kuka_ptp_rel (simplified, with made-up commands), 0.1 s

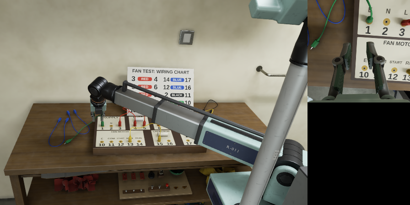R joints -54 94 167 167 -16 -80 50, 593 650 138, 35 3 -94, 8 -100 0, 28. Torso joints 647. Base. Camera -560 622 884, 85 -18 -49, -16 -98 9

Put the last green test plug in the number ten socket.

PTP_REL {A1 1.22, A2 -0.21, A3 10.9, A4 10.9, A5 5.05, A6 -3.20, A7 2.69}
